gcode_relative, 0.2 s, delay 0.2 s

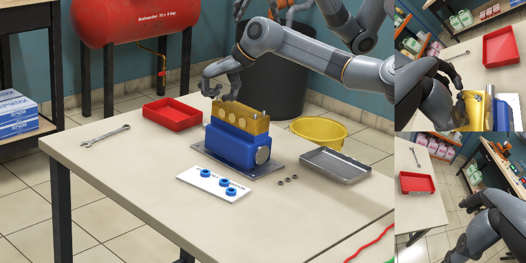R 480 -174 263, 0 0 -100, 100 0 0, 96, tips 17 -13 122, 29 106 123, 6 107 125, -18 107 121. L 590 189 143, -2 0 -100, -98 21 2, 8, tips 17 -29 107, 25 -64 109, 6 -44 74, -13 -41 66. Base. Camera 634 1745 787, 0 -90 -43, -100 -3 5

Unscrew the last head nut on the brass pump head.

T2 G91 G1 X0.1 Y-0.9 Z-0.3 A0.1 B0.2 C-21.0 S4.3
T2 M100 (thumb) 0.0 -4.7 0.2
T2 M100 (index) -0.6 4.6 0.0
